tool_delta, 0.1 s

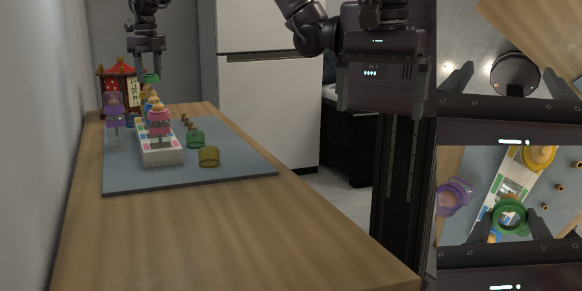R -212 173 1256, 0 100 0, 67 0 74, 55. L 254 154 669, 0 100 0, -77 0 63, 110. Base. Camera 384, -1 30 95, 100 3 0

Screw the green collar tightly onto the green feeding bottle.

R500500504500500500494 L500500500 B500500500
